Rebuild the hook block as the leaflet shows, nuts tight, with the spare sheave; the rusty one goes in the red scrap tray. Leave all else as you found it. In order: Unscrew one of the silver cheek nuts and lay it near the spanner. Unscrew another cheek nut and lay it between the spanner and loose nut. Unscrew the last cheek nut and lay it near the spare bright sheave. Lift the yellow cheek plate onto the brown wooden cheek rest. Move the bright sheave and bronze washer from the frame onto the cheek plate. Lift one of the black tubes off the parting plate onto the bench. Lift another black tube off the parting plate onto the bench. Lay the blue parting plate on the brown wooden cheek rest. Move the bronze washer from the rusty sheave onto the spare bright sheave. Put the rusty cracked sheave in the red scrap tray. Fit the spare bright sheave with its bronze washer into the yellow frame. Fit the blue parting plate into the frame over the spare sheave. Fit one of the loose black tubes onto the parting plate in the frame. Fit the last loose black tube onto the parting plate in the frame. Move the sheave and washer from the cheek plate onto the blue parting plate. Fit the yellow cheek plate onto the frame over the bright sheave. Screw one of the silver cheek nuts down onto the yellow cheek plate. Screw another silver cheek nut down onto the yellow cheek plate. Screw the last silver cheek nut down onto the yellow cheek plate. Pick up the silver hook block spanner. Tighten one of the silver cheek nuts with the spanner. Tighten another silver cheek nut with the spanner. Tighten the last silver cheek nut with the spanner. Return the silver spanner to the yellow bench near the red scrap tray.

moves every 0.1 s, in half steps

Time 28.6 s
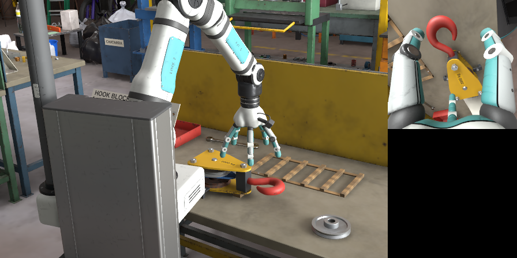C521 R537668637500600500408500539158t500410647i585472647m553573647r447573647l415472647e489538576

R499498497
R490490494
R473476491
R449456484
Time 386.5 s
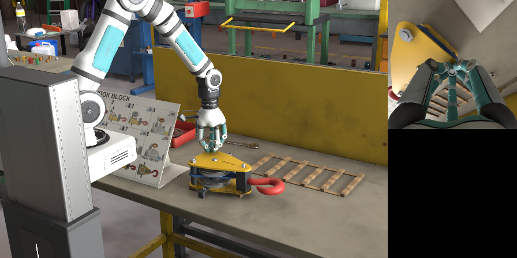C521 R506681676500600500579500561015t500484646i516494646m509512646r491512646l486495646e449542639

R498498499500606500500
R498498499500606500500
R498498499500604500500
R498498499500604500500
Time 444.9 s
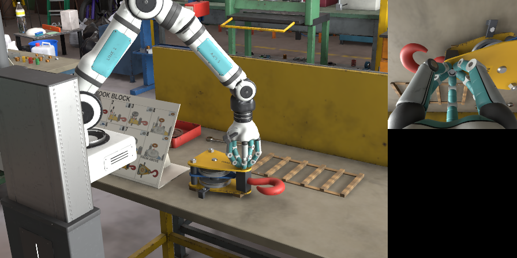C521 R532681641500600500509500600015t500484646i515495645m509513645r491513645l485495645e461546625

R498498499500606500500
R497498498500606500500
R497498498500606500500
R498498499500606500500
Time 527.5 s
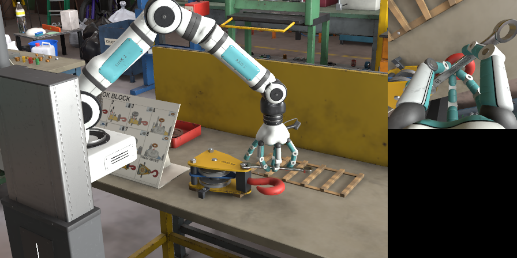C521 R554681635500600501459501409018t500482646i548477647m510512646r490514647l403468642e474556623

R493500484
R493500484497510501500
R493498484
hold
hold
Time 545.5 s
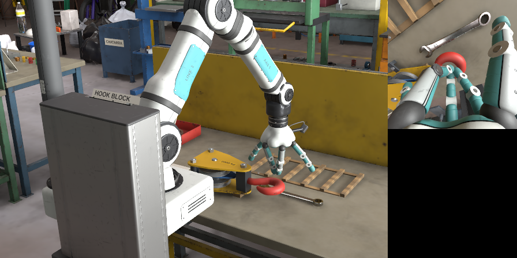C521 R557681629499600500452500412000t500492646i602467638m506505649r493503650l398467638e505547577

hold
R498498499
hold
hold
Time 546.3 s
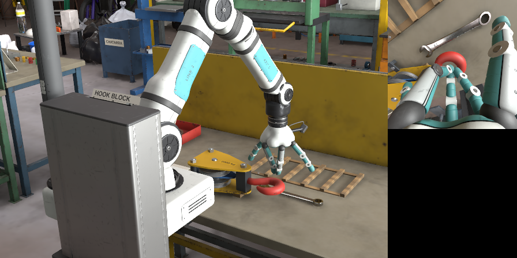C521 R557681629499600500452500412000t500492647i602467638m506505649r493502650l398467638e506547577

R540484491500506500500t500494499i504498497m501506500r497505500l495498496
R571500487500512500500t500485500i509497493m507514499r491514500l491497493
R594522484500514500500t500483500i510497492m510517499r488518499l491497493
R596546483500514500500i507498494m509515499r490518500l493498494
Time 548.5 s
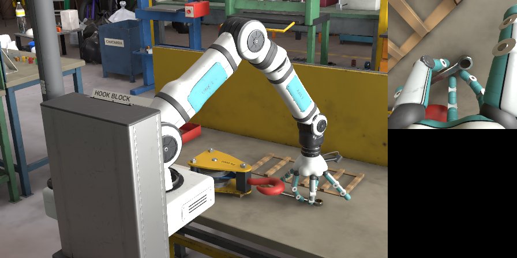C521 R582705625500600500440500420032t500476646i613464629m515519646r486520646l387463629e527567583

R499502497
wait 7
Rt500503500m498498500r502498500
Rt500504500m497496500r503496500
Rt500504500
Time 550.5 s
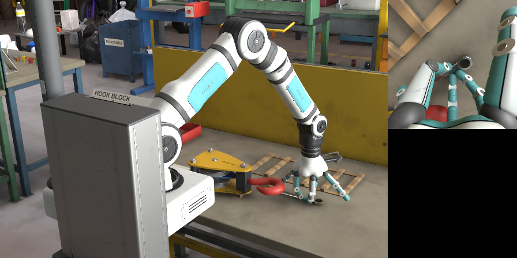C521 R582705625500600500440500420012t500486645i610464632m508512646r492512646l391465632e527568583

R501500498i494502505m498497499
Ri496501503l504501503
Ri496502503l504501503
Rt500503499i497501502m498497498r502497498l504501503
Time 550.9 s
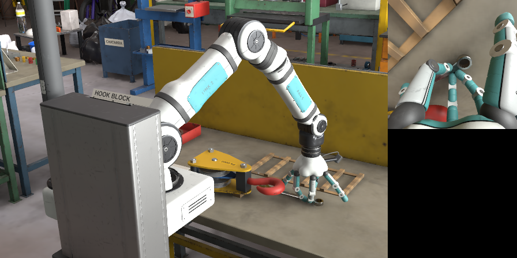C521 R582705625500600500440500420011t500487645i605466636m508511646r492511646l396466636e527568583

Rt500504498i495502503m498496497r502496497l504501503
Ri494502504r503496497l504501503
Rt500505497i494502504m497495497r503495497l504501503
Ri495502503m497494497l504501502
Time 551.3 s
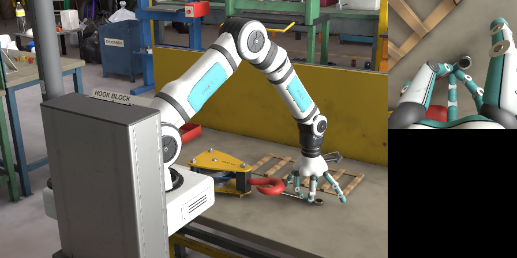C521 R582705625500600500440500420010t500488644i599468640m507511645r493511645l400467640e527568583

Rt500506497i494502503r504494496
R509500493i494502503l503501502
R525500482i495502503m497494496l505502503
R540500473
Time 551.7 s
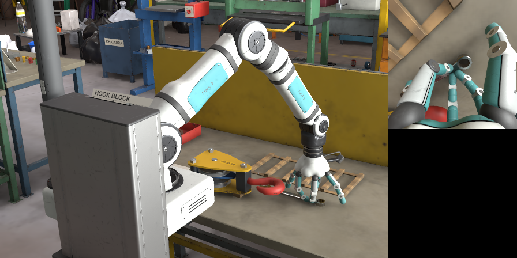C521 R584705624500600500440500420009t500488644i593470643m507511645r493511645l403468642e528568583

R547500468
R549500464i498500501l502501501
R549500464
R547500468
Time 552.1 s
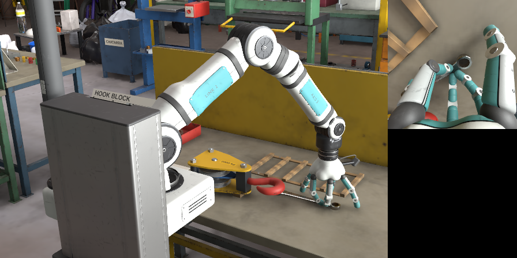C521 R595705617500600500440500420009t500488644i590471645m506511645r493511645l408470644e533571579

R540500473l502501501
R528500480
hold
R502500497
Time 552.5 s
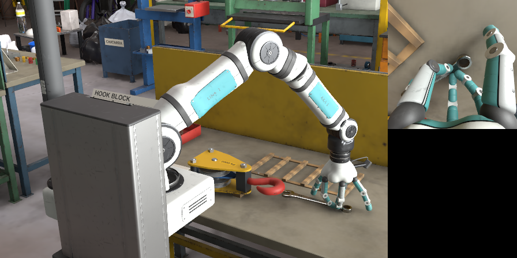C521 R601705613500600500440500420009t500488644i590471645m506511645r493511645l410471645e535573577

hold
hold
Rt500504497i502500499m498495497r503495497l499499499
Rt500497500i511497494m502501500r498501499l490496494
Rt500490502i517495489m507507501r494507501l482494488
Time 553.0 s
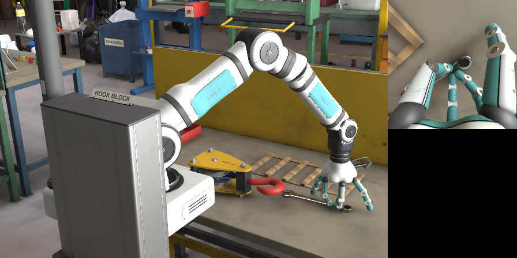C521 R601705613500600500440500420010t500487644i595469642m507511645r492511645l405469642e535573577

Rt500487503i519494486m508510502r492509502l483495489
Rt500487503i514495489l488496491
Rt500494501l492497493
Rt500499500i503499498r499502500
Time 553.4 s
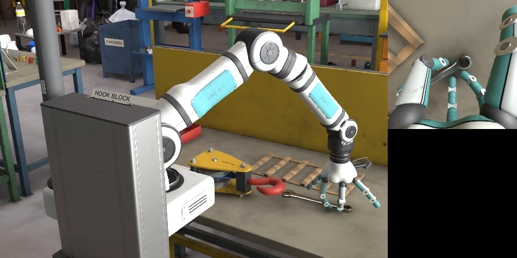C521 R601705613500600500440500420034t500474647i612464630m514520647r485520647l389464631e535573577

Ri501500499l497499497
hold
hold
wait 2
R498478499
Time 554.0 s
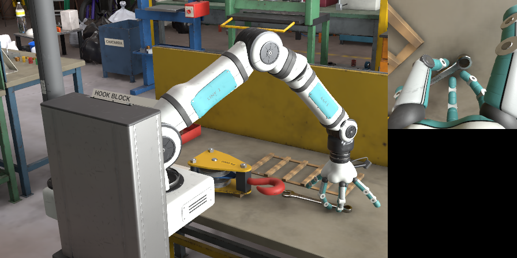C521 R601705613500600500440500420034t500475647i612464629m515520647r485520647l387463629e535573577

R495456501
R481446512
R464452525
R443474541
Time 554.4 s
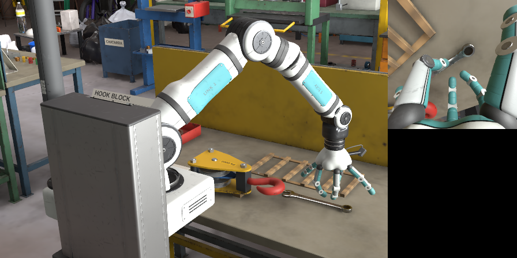C521 R596695617500600500440500420034t500475647i612464629m515521647r485520647l387463629e531567576

R430498551
R439510543
R459510529
R479506511
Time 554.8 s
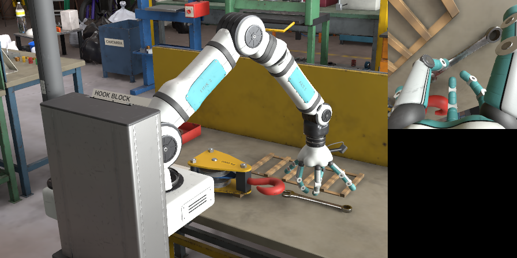C521 R585697625500600500440500420034t500475647i612464629m515521647r485520647l387463629e525564581

hold
hold
hold
hold
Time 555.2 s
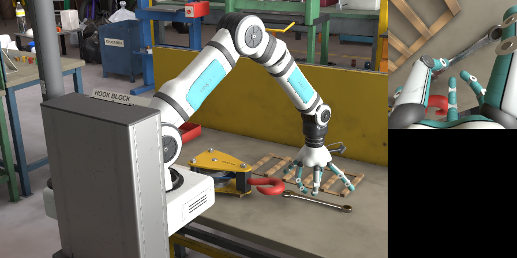C521 R585697625500600500440500420034t500475647i612464629m515521647r485520647l387463629e525564581

R500512500500498500500
R502526501500496500500
R502530501
R501526498501498498500
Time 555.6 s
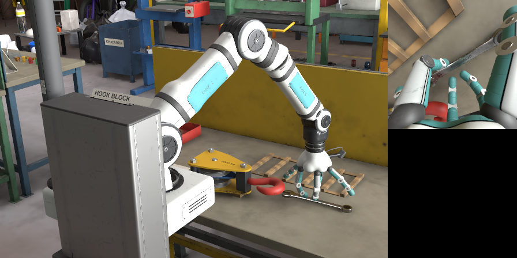C521 R585702625500600500441500419034t500475647i612464629m515521647r485520647l387463629e527567583

R499522497
R499514497
R498506499
R498502499
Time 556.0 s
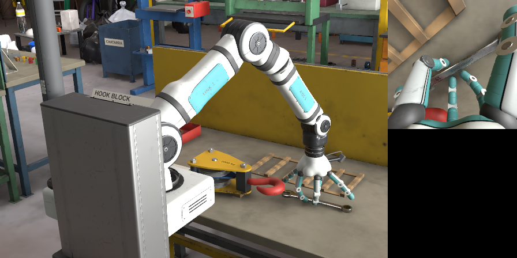C521 R585705625500600500441500419034t500475647i612464629m515521647r485520647l387463629e528569583

hold
hold
Rt500502500m499498500r501499500
Rt500505500m497496500r503496500
Rt500505500m497496500
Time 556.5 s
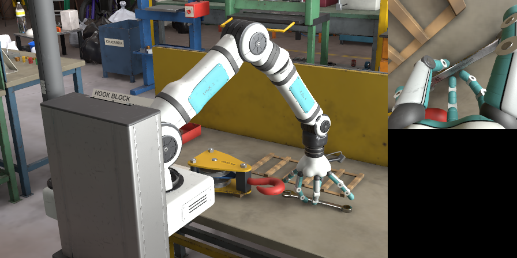C521 R585705625500600500441500419029t500478647i612464629m513518647r487518647l387463629e528569583

Rt500505500m497496500r503496500
Rt500505500m497495500r503496500
Rt500505500m497495500r503496500
Rt500505500m497495500r503495500
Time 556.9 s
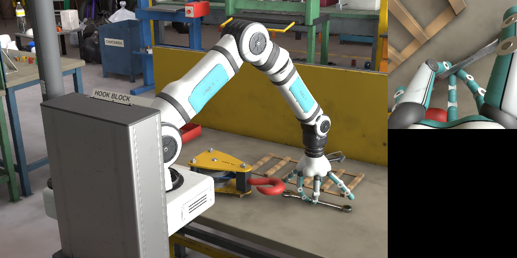C521 R585705625500600500441500419019t500483647i612464629m511515648r490515647l387463629e528569583

Rt500501499m499498499r501499499
Rt500506496i499500502m496495496r503496496l502501502
Ri498501502l504502504
Rt500507497i496501503m496494497r503495498l505502504
Ri494502505l505502504
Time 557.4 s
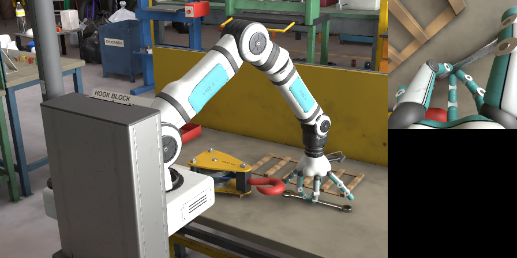C521 R585705625500600500441500419012t500488644i610464631m508512646r492512645l390465632e528569583

Rt500504499r503495499l505501504
Rt500504498m497494497r503495497
Rt500505498i496501503r503494497l504501503
Rt500506497i495501504m496493496r503494496l505502504
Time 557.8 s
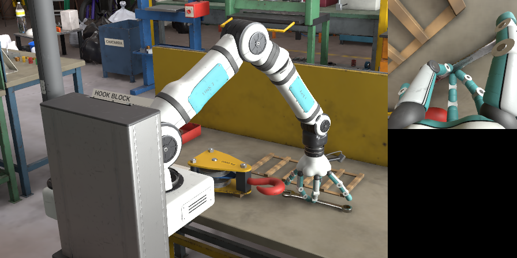C521 R585705625500600500441500419011t500488645i606466635m508512646r492512646l395466636e528569583

Rt500507496i495502504r504493496l505502504
Ri495502504m495492495l505502503
Rt500508495i496501503m495491495r505492495l504501502
Rt500509494i496501502m495491494r505491494l503501502
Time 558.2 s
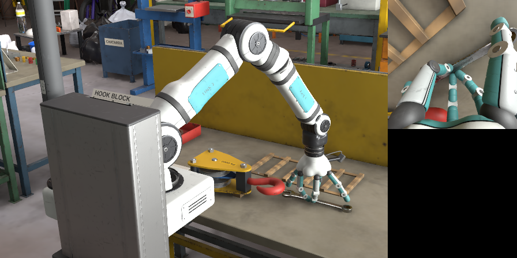C521 R585705625500600500441500419011t500488645i600468640m507512646r493512646l401468640e528569583

Rt500510494m494490494l503501502
Rt500511494i498501501r506490494l504501502
Rt500512493i496501502m493489493r506489493l504501502
R499498497i496501503m493488492l504501502
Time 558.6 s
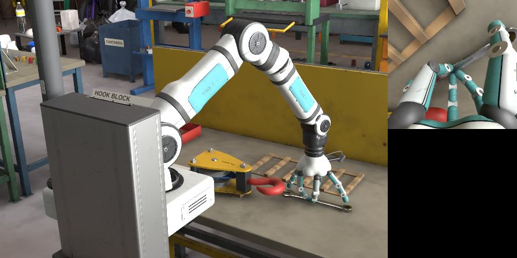C521 R585705625500600500441500419010t500489645i596469642m507512646r493512646l406469642e528569583

R499480497t500513492i495502503r507488492l503501502
R500460500
R503448502500496500500t500514491m493488492l503501502
R509450508500488500500i498501501
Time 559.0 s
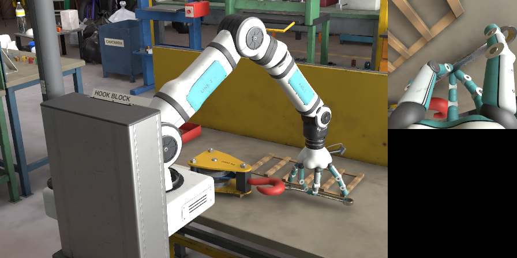C521 R586697626500600500443500418009t500488645i592470644m506511646r493512646l409470644e526565582

R527458521500472500500
R544464536500454500500
R555472549500436500500
R558476558500422500500i498500500l501500500
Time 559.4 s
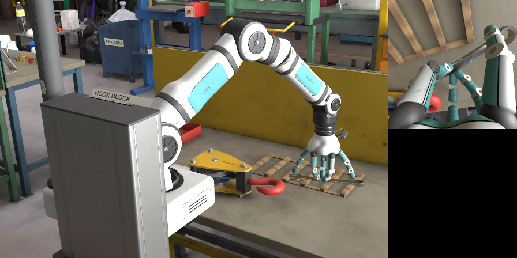C521 R594691633500600500471500404009t500488645i591471645m506511646r493512646l410471645e527569584

R553480560500414500500
R546484560500410500500
R534486560501406498500
R525488559501404498500
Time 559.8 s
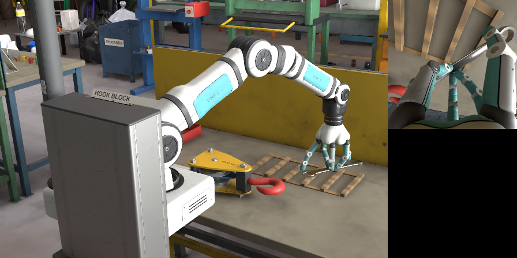C521 R605688648500600500545500411009t500488645i589471645m506511646r493512646l411471645e532581590

R511490556501402498500
R498494555502400501500
R482496550502398501500
R471500545501398498500
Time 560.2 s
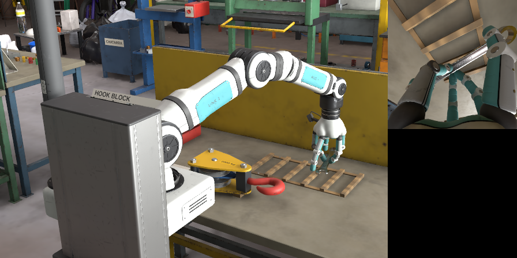C521 R604687659500600500594500466009t500488645i589471645m506511646r493512646l411471645e532590595

R455500543501402498500
R444502539500404500500
R434504533500408500500
R425508527500412500500
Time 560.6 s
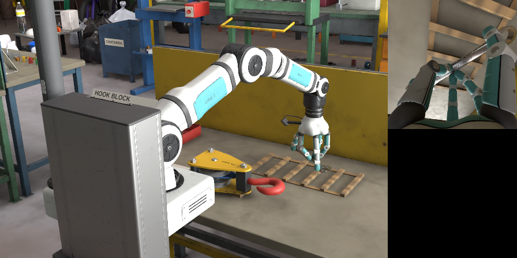C521 R591689668500600500594500535009t500488645i589471645m506511646r493511646l411471645e527587599

R418514523502416501500
R419518519502424501500
R432522513500440500500
R449526507500458500500
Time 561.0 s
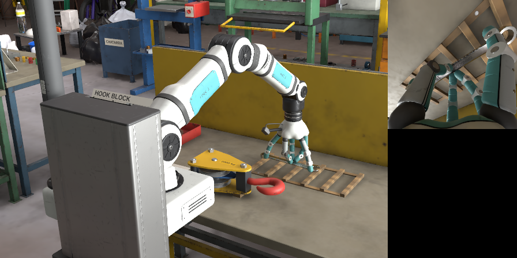C521 R575694672501600500565500576009t500488645i589471645m506511646r493511646l411471645e520581602

R472532504500478500500
R491532499
R499530497
R501522498
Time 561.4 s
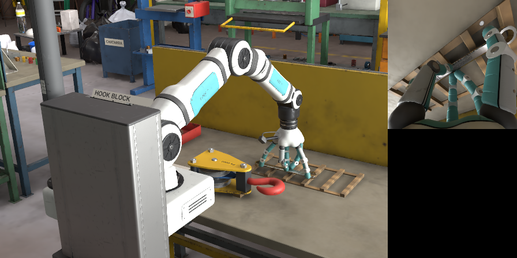C521 R573701672501600500560500580009t500488645i589471645m506511646r493511646l411471645e519583604

R499512497
hold
hold
R499498497500498500500
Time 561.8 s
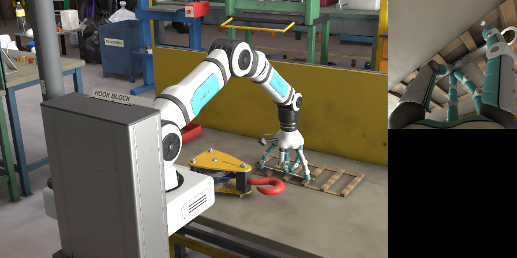C521 R573702672500600500560500580009t500488645i589471645m506511646r494512646l411471645e519585604

Rt500508495i506498497m497493495r503493495l494498497
Rt500496499i517495491m503502499r497502499l487496492
Rt500488501i517495490m508508501r492508501l482495489
Rt500487502i516495489m509510502r492509502l483495488
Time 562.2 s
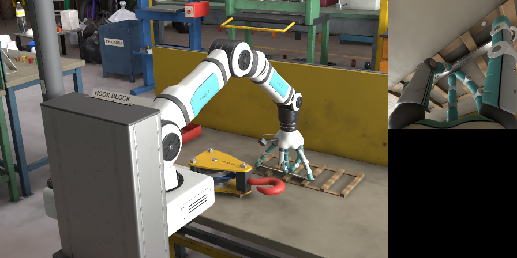C521 R573702672500600500559500580021t500481645i604466637m510515645r489515645l397466637e519585604

Ri509497492m506508502l487496490
Ri507498494
Rt500499500i503499497r499501500
hold
R501494498i503499497
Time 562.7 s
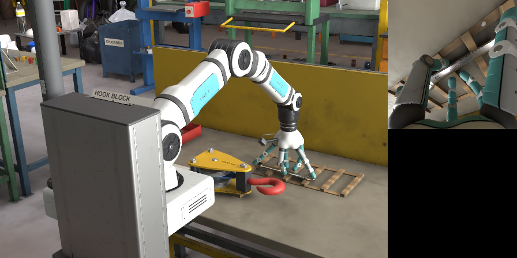C521 R573702672500600500559500580034t500475647i611464631m515520647r485520647l387463629e519585604

R501492498
R499492497
R499494497
hold
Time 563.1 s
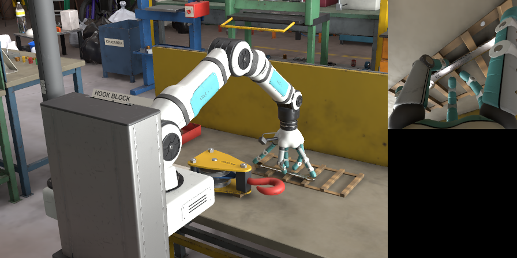C521 R573701672500600500559500580034t500475647i611464631m515521647r485520647l387463629e519584604

hold
hold
R491498504
R483498509
R478496513499498502500
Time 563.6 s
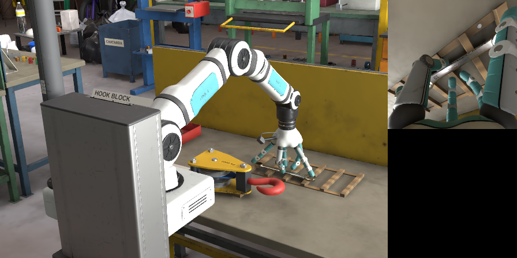C521 R571701674500600500559500580034t500475647i611464631m515521647r485520647l387463629e518584605

R479498511
R484500507
R491502504
R496504502
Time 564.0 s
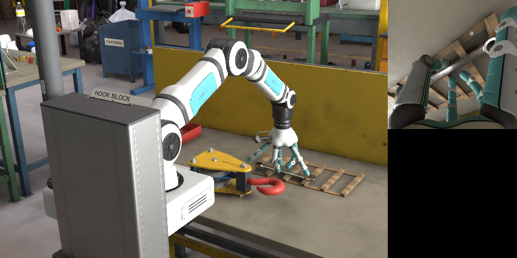C521 R568701676500600499559501581034t500475647i611464631m515521647r485520647l387463629e517584606

R498510499
R499510497
R499508497
R501504498
